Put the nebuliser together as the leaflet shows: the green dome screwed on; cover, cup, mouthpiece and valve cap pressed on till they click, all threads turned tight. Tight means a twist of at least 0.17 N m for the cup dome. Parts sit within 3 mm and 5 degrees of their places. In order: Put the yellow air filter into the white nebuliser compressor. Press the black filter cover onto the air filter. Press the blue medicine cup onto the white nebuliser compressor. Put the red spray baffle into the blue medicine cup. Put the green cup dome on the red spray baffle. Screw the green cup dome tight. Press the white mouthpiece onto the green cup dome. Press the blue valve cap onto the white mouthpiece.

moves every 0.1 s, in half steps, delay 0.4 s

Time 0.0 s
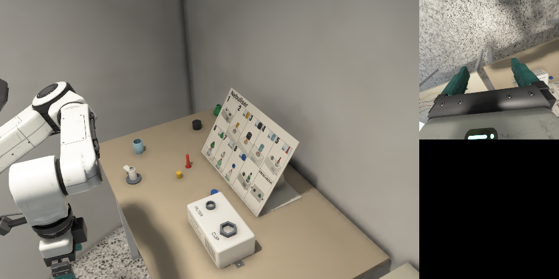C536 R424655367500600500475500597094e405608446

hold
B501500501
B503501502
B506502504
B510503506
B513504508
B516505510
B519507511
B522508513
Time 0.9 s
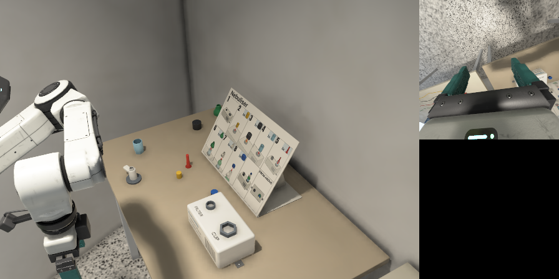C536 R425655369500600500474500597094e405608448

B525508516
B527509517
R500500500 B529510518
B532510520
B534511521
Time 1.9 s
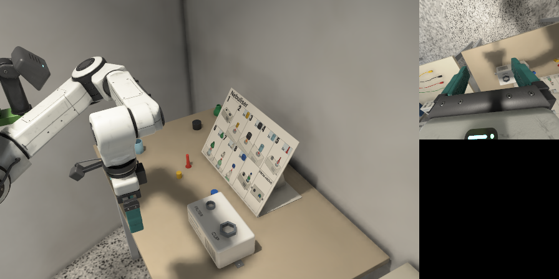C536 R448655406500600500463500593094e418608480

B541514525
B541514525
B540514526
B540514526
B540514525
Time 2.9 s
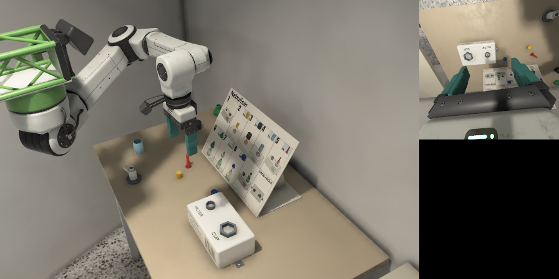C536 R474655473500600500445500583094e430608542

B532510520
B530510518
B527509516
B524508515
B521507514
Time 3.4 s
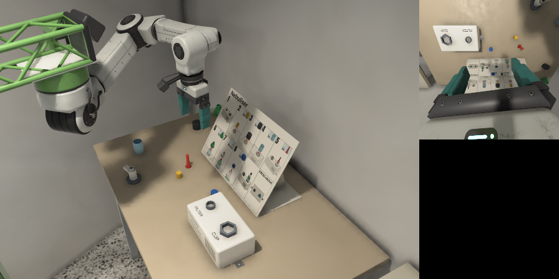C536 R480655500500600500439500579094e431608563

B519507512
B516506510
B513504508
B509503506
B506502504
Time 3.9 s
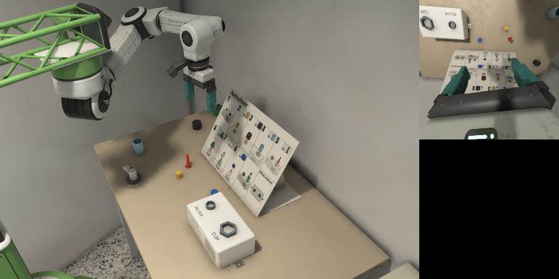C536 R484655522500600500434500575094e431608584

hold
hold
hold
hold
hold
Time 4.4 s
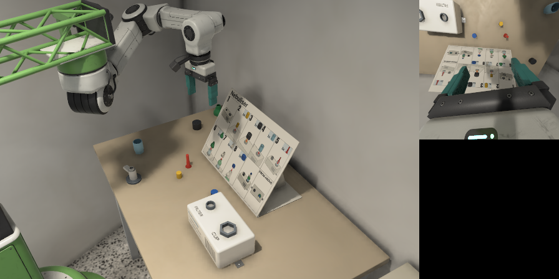C536 R485656529500600500432500574094e430608590

R499528498500500500460
R499562498500500500460
R497588500500500500460
R494600500e502556511
R490608501500502500460e499556508
R486608499e497558508
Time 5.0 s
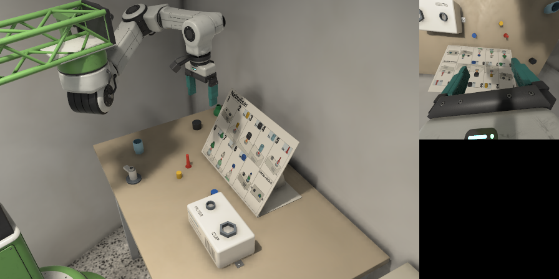C536 R485658529500600500432500574094e431610590

R479606500e491562508
R472604501e482564510
R459596501
R449586499499502498500
R436582500e453550507
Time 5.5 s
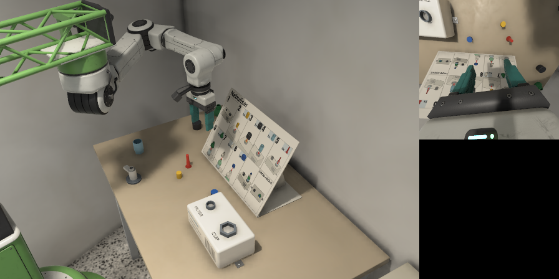C536 R482687529500600500433499574055e431628593

R432582501e450542506
R432582501
R439578500
R457566500
R474552501501502502500
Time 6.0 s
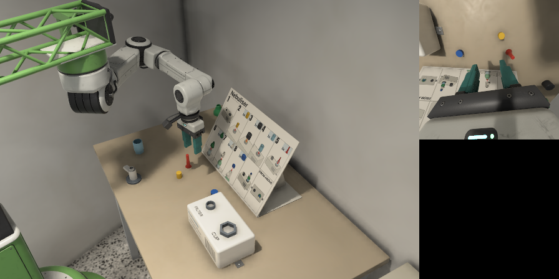C536 R469712529500600500434500575046e420643596

R487528501
R496508498500500500500
R500500500
hold
hold
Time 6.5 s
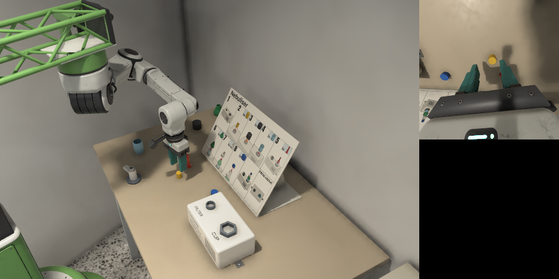C536 R458730529500600500434500575046e412652596

hold
R500518506500500500494
R501536510501500502489e499512498
R501542510e497518497
R501536507e497516497
R500522503e494512500
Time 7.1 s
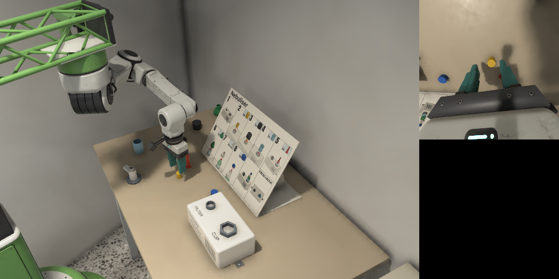C536 R457731529500600500434500575046e411652596

Re502504499
hold
R500498500500500500465
hold
hold
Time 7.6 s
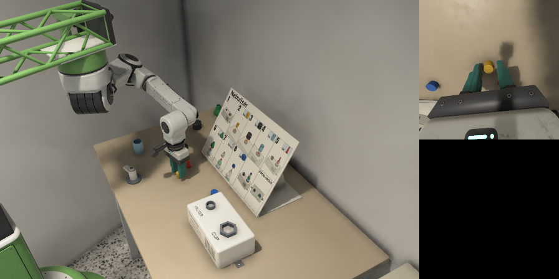C536 R457740531499600500434499575035e411656595

hold
R500500500
hold
hold
R502474496
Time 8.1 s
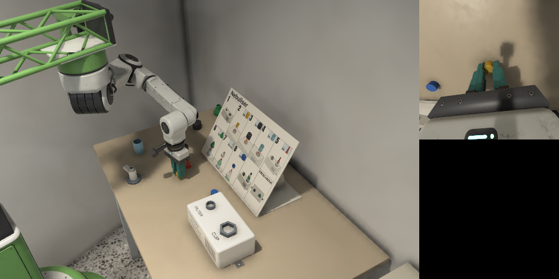C536 R457740531499600500434499575020e411656595

R505446488
R515434466
R527438445e576494490
R538446425e608502478
R543452412e624510463
R545460405e630518448
R545466403e628518437
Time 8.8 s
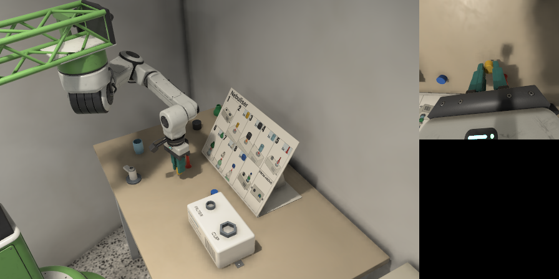C536 R459730528500600500434500575020e414653595

R546468404e621510429
R546468404e612504421
R546468404e602500416
R546468404e594494413
R546474407e583492412
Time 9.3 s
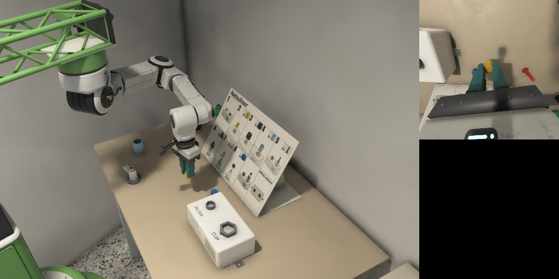C536 R470718505499600500434499575020e447656584

R542482414
R530504437
R518522463
R510520484
R503508495
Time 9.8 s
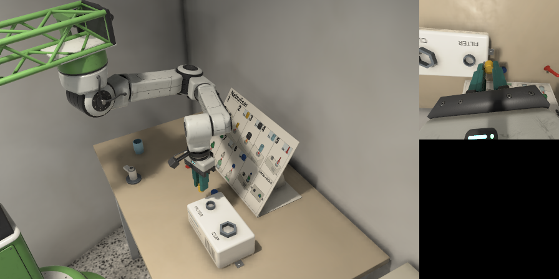C536 R482710479499600501434499575020e474655561

hold
hold
hold
hold
hold
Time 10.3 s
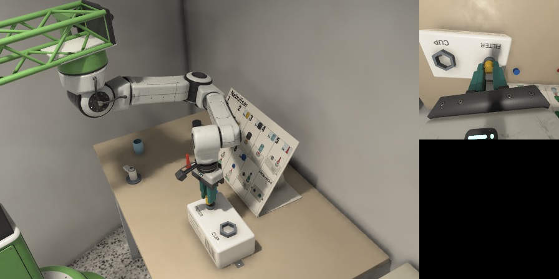C536 R487713470499600500434499575020e480657552

R500500500
R501502502
R504504505
R504504505
R504504502
R503508500
R501510502
R500510500
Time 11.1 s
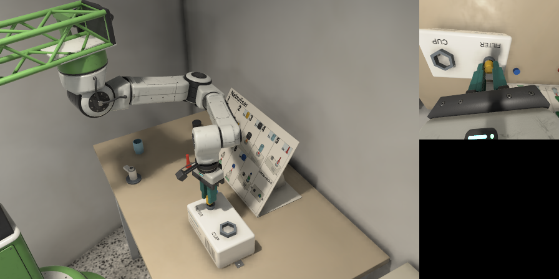C536 R488713471499600500434499575020e479658552

R500510500
R500512500
R498512501
R498512501
R500510500
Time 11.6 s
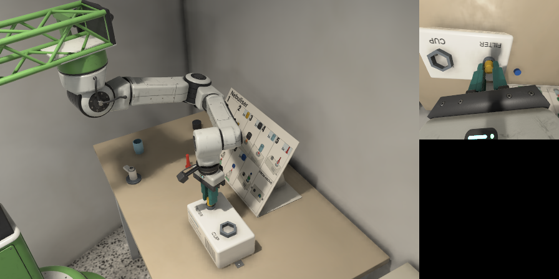C536 R488716471499600500434500575020e479659553

R500510500
R500500500
hold
hold
hold
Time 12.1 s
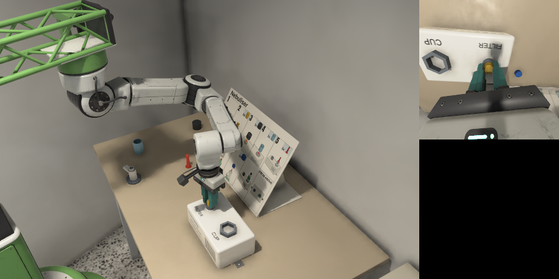C536 R488718471499600500434499575020e478660553

hold
hold
R500500500500500500513
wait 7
R498468501500500500534
R497436505
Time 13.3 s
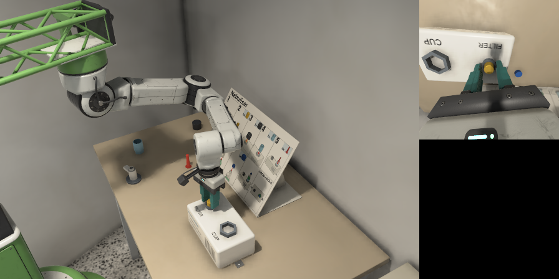C536 R488718471499600500434499575033e478661553

R493416522
R490414543e487448540
R484430567
R480452586
R475474599
R473488606
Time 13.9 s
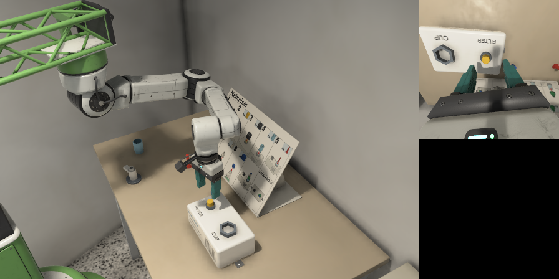C536 R487702476500600500434500575067e477652557

R473502609e395496586
R474510607e385498581
R474516607e377502572
R475518609
R477520608
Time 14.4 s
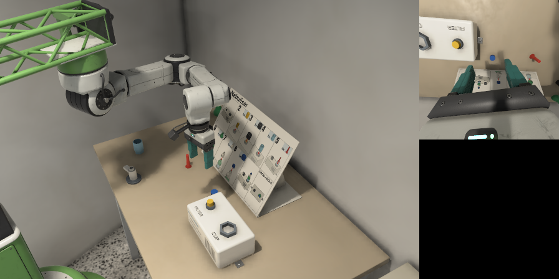C536 R481696499500600500434500575067e462649575

R480522608
R483524608
R485524608e390500516
R487526607e400494510
R491526609502500499500e415496503
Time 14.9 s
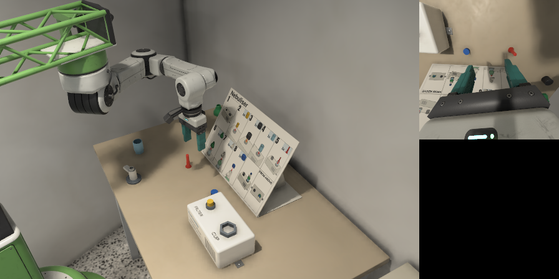C536 R474701531499600500434500575067e422651594

R494528609e428498499
R495530607
R500530606
R502532606
R505534607
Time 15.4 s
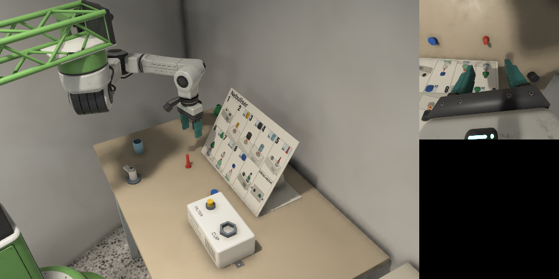C536 R471708557500600500434500575067e401651596

R505536604
R505538604e502506499
R507540603e507508499
R509542598e517516498
R508546588e523518499
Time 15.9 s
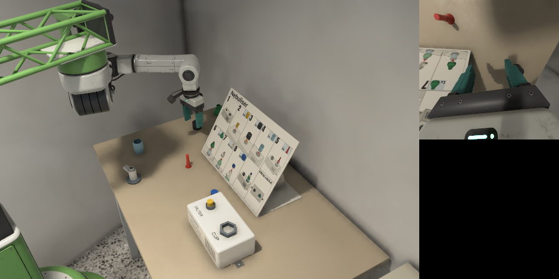C536 R472717586500600500434500575067e390652595

R507548566e523516499
R504544541
R503526519
hold
hold
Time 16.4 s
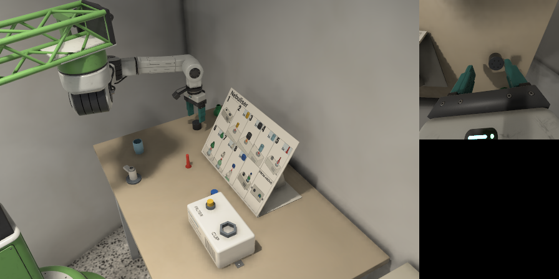C536 R473730613500600500434500575067e394657595

R500498500
hold
hold
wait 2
R497516497499498498495
R495534497499498498489
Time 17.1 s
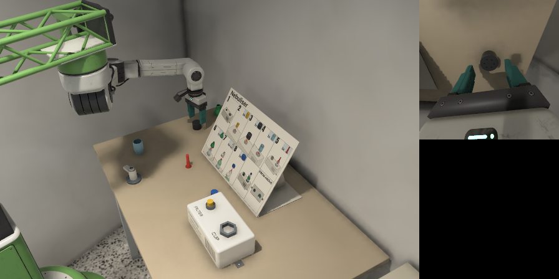C536 R473733616500600500434500575067e395658594

R495542497
R497536497
R499520498
R500506500
hold
R500500500500500500460
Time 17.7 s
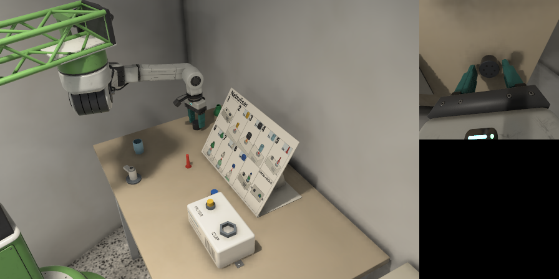C536 R473740615501600500433501575056e395662593

R500498500500500500460
R500498500500500500460
hold
R500500500500500500460
R499500498500500500490
R499500498500500500490
R500500500500500500490
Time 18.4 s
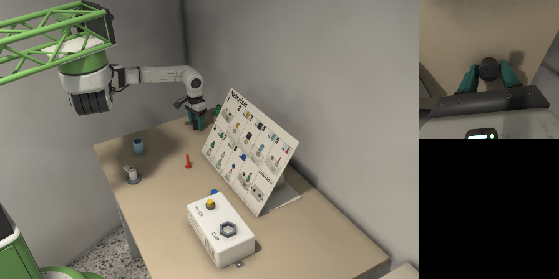C536 R473741615500600500433501575042e395664593

hold
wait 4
R499482487
R499462472
R497450444e478474506
R496450419e478474506
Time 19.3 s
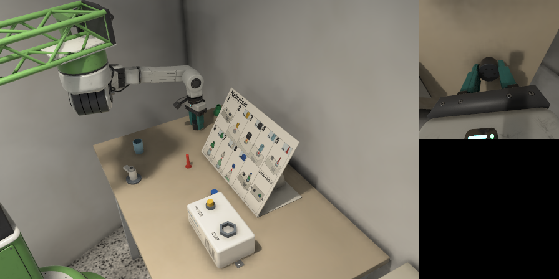C536 R473741615500600500433501575041e395664593

R494452402e481480503
R495454396e489484502
R496454395
R496454395
R496456395
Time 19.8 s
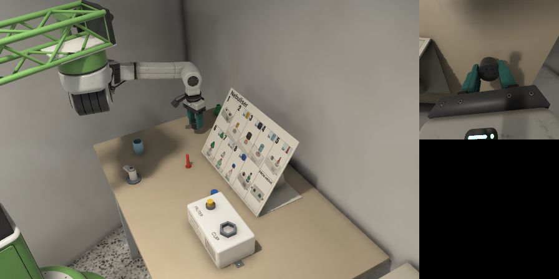C536 R472731601501600500433500575041e391659593

R498458394
R499460392e536494505
R502462392e551490506
R505468390
R508470390
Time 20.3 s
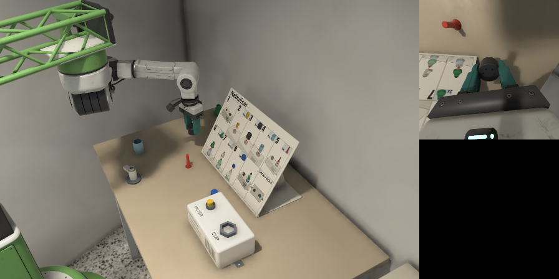C536 R471718571501600500433500575041e391656594

R511474390
R512478389
R515482389e613506481
R518484389e621504472
R521488389e625508461
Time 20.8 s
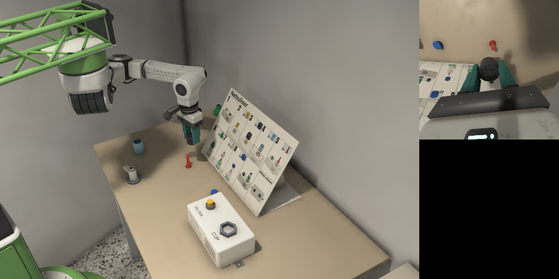C536 R472710544501600500433500574041e404655595

R523492390e630492451
R526496390e630476443
R527498391e621486429
R529500390e611504417
R529504390e598512412
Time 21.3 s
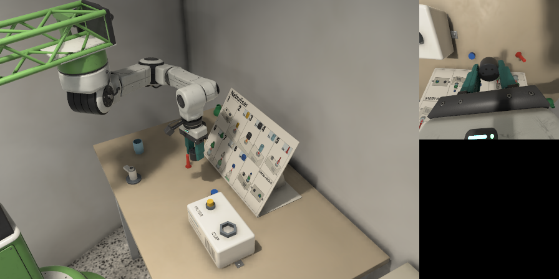C536 R476706515500600500433500575041e435658589

R527510394e586512410
R527516403e571512411
R521524424
R512526450
R506518476
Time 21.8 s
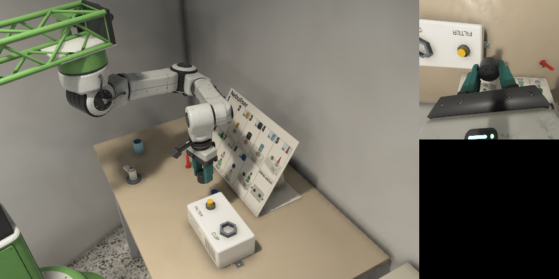C536 R484706485500600500433500575041e467656569

hold
R500500500
hold
hold
hold
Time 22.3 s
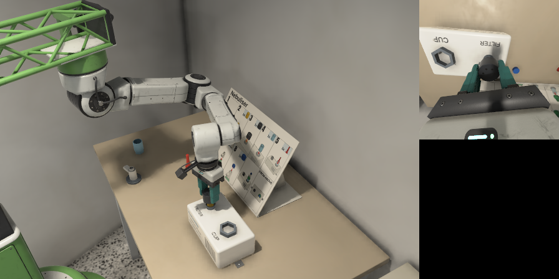C536 R488712471501600500433500575041e478659553

hold
R500500500
R503504500
R503508500
R500510500
R500510500
R500510500
R500512500
R500512500
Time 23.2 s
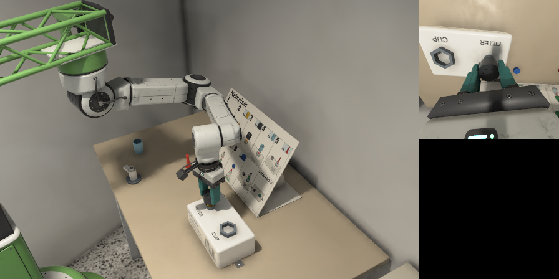C536 R488713471501600500433501575041e478660553

R500510500
R500510500
R500510500
R500512500
R500512500
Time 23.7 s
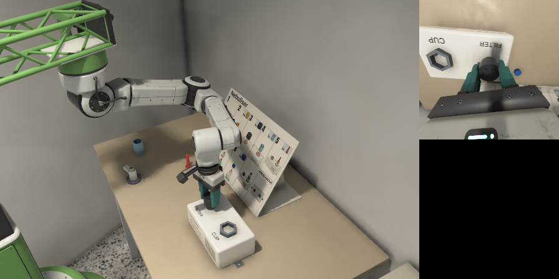C536 R488716471501600500433501575041e477662553

R500510500
R500510500
R500508500
R500508500
R500512500
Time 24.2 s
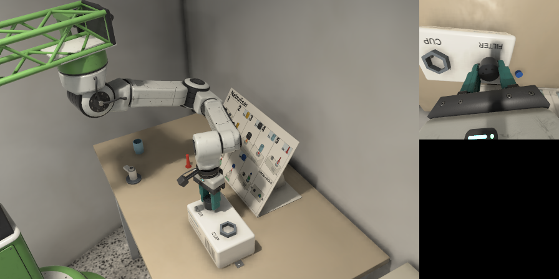C536 R488719471501600500433501575041e477664553

R500514500e500500500
R500518500
R499518498
R500522500
R500500500
R500496500
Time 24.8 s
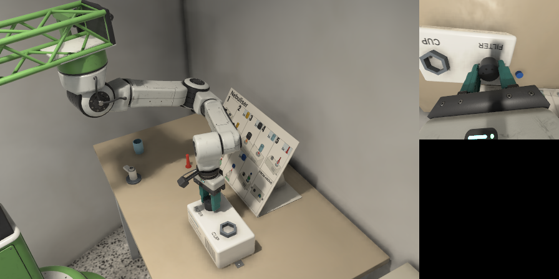C536 R488720471501600500433501575041e477664553

hold
hold
hold
hold
R500500500
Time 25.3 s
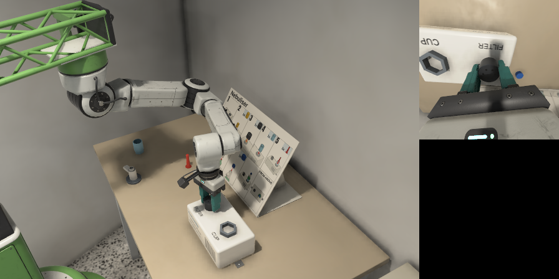C536 R488721471500600500433500575041e477664553

hold
hold
hold
R500500500500500500513
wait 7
R499468498500500500511
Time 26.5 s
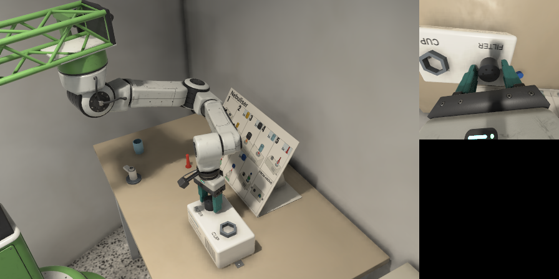C536 R489721471500600500433500574054e477664553

R497438503
R493430519500496500500
R484440540500490500500e486468536
R476460564501480502500e465482557
R469482577501470502500e445496571
R467500584498466501500e428506576
R467508581500464500500e421510574
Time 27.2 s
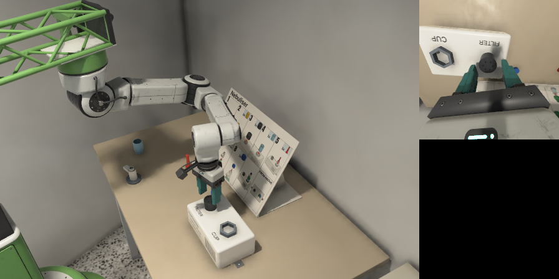C536 R487709474500600500432501573063e476658557

R469514580500462500500e416512565
R469518577501462502500
R468518579501462502500
R466518577501464502500
R465518576500464500500
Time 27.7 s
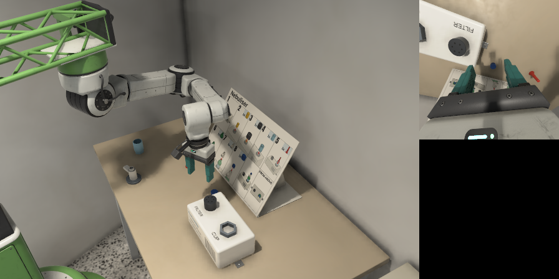C536 R480706492500600499416501554065e462659572

R462518575500462500500e389504540
R458516574500462500500
R457514572501464502500
R454514569501464502500
R451514569500462500500e377498508
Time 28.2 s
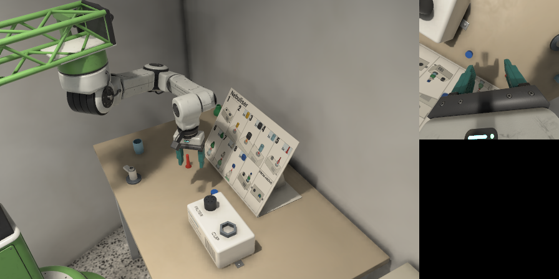C536 R471711513500600500402500522065e435663587

R447512567500462500500e375492503
R444510567501464502500e378490494
R444508564501464502500e381492485
R440508562500462500500e379490473
R438508559500462500500e382486468
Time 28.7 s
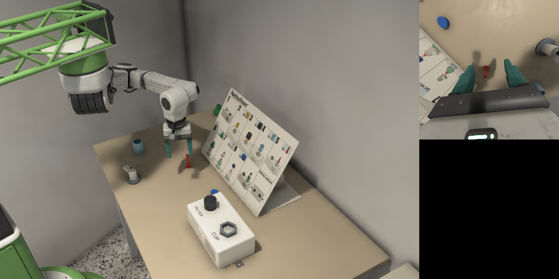C536 R458716534500600499401500483065e396663593

R436506558500462500500
R435504556501464502500
R434506555501464502500
R434508555500462500500
R434510555500462500500e415486439
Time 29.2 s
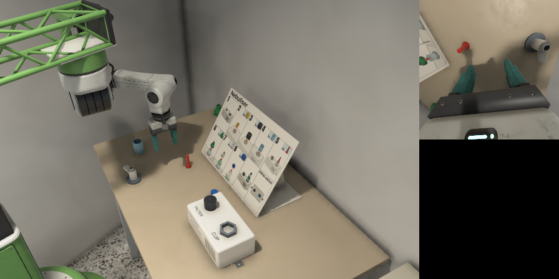C536 R442718551500600499413500450065e364660585

R431514558500466500500e425482438
R431520558501472502500e435486440
R446526544501482502500e454498453
R465530530500492500500e474504470
R483520514
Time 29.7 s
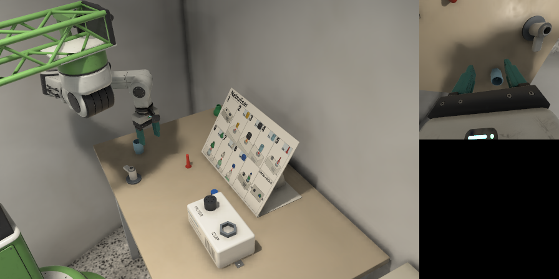C536 R426720564500600499433500426065e344657573

R494506505
hold
hold
hold
hold
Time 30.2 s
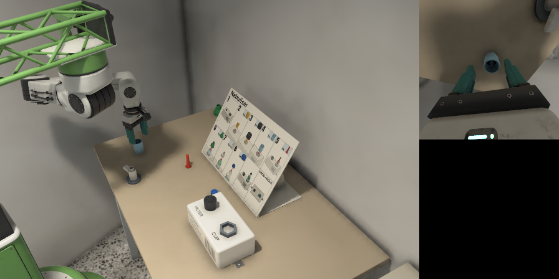C536 R414726575500600499444499417065e333656562

hold
R502498499
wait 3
R493522498502500499495
R489544496503498500489
R489550496
R496542498
R499526498
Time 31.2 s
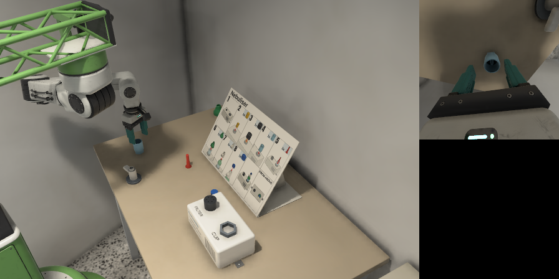C536 R414726575500600500444499417065e333656562

hold
hold
R500498500500500500460
R500498500500500500460
R500498500500500500460
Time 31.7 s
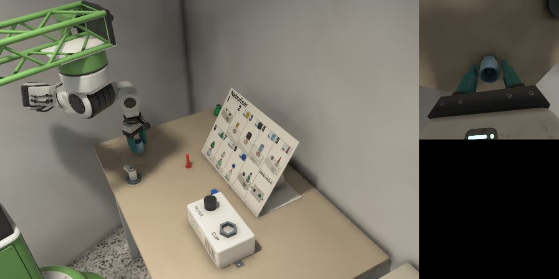C536 R412737574500600501445500417054e332662559

R500500500500500500490
R500500500500500500490
R500500500500500500490
hold
hold
